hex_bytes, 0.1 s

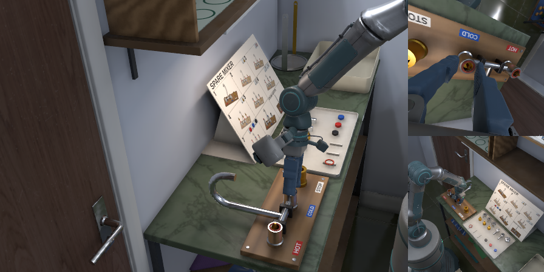R 166 837 988, -11 96 -27, -39 -29 -88, 35. Base. Camera 924, -4 55 84, 100 8 0

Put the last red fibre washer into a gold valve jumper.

8028127D78008008008A1800800800
